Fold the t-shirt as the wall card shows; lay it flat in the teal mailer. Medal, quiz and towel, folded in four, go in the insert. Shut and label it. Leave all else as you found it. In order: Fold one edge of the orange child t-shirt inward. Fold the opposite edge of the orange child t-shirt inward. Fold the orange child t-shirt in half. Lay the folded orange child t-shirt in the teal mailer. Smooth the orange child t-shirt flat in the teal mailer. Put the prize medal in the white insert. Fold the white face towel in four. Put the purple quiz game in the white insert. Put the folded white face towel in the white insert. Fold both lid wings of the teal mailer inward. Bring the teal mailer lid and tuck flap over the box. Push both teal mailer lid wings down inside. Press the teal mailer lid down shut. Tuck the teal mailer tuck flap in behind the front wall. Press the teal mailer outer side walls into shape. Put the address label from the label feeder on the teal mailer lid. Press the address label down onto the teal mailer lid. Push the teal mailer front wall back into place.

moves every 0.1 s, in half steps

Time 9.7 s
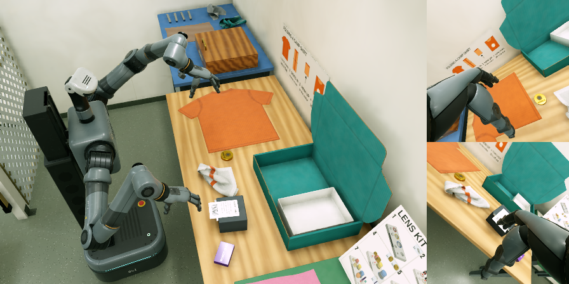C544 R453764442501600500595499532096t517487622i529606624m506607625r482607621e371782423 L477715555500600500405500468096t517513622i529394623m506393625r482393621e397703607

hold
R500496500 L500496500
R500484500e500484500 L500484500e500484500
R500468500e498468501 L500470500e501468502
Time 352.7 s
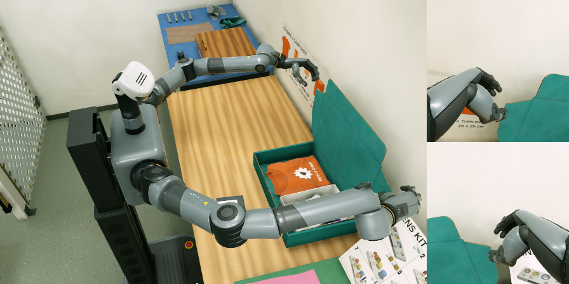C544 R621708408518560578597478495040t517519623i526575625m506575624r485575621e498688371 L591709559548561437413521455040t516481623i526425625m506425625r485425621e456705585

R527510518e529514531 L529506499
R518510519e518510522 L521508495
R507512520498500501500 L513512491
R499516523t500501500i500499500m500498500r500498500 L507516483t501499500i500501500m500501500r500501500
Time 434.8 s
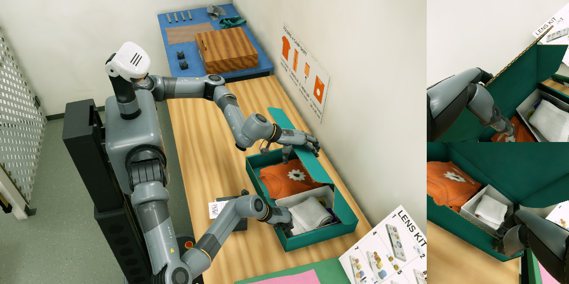C544 R544780429508600502597492522000t517539623i524553624m506554624r487555621e457726354 L565725463535594501406535494096t517511622i528402626m506395624r482395621e487703544

hold
hold
Lt501499499
hold
Lt501497500
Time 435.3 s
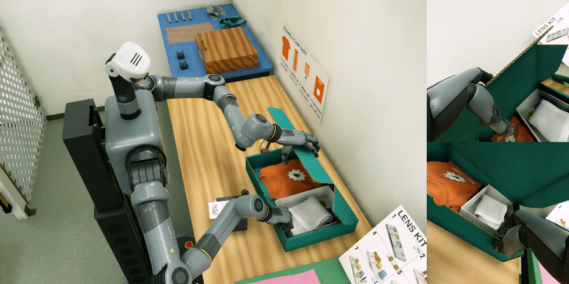C544 R544780429508600502597491522000t517539623i524553624m506554624r487555621e457726354 L565725463535594501406535494095t518510621i528402626m506395624r482395621e487703544

Lt500496501
hold
hold
hold
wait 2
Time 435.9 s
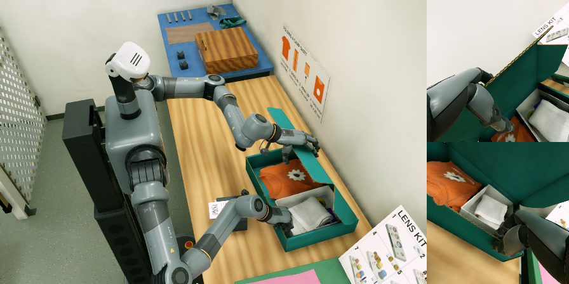C544 R544780429508600502597491522000t517539623i524553624m506554624r487555621e457726354 L565725463535594501406535494092t518506622i528402626m506395624r482395621e487703544

hold
Li499509501
hold
Li499509502
Li499511502
Li499510502
Li499508501
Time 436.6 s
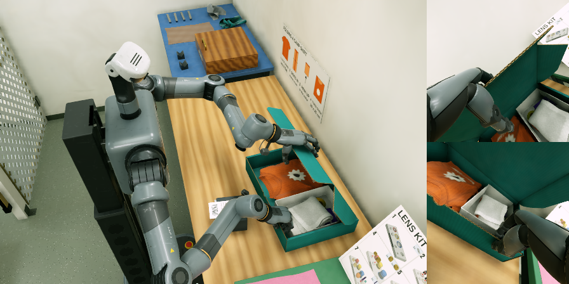C544 R544780429508600502597491522000t517539623i524553624m506554624r487556621e457726354 L565725463535594501406535494091t518506622i528403626m506395624r482395621e487703544

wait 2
Li499510502
hold
Lt499500500
Li499508501
Rt504518493m500495497 L502502499502502503500
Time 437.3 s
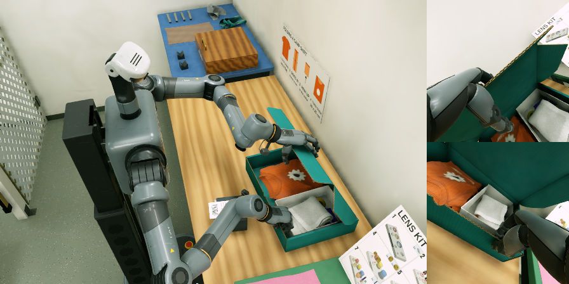C544 R544780429508600502597491522000t517539623i524553624m506554624r487556621e457727354 L565725463535594501406535494091t517506622i528403626m506395624r482395621e487703544

L508502501502506506500
L518498502501510509500i499507501
L526492506503510508500
L533488508502512506500i499508501
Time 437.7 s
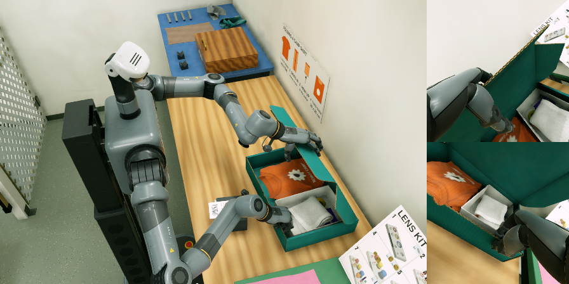C544 R544780429508600502597491522000t517539623i524553625m506554624r487556621e457727354 L568723464532595501405532499091t517507622i528404626m506395624r482395621e487701544

L536486509499512506500
L530488508499510506500t501500500
L518494504
L507498503500504503500
